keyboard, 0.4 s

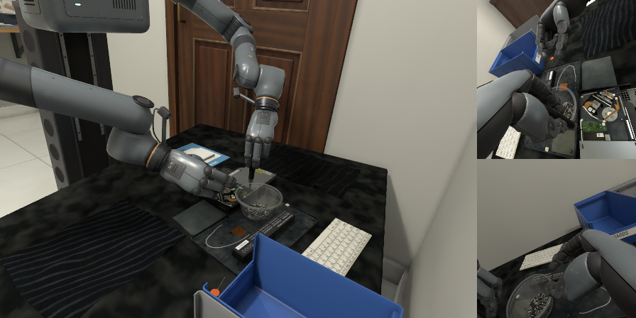R -8 326 562, 72 50 48, 55 -1 -83, 8, tips 17 29 123, 25 64 125, 6 44 75, -13 40 67. L 62 339 689, 0 100 3, 16 -3 99, 8, tips 16 -34 123, 25 -58 124, 6 -59 124, -14 -43 56. Base. Camera 960, 3 44 90, 100 -7 0

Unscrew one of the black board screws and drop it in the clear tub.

L> a2 f1 w2 k2 e43 j1 x8
